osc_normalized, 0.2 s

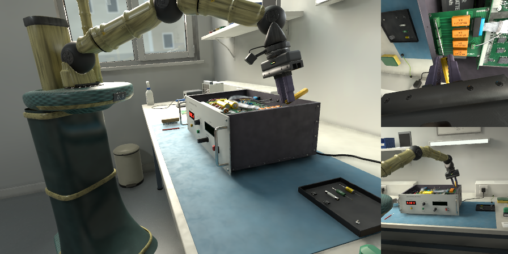R 765 151 189, 24 -9 -97, -77 60 -24, 14. Camera 855 -537 307, -51 82 -27, 86 51 -8

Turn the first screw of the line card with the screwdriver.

[-0.048, 0.025, -0.010, -0.024, 0.010, 0.196, 1.00]
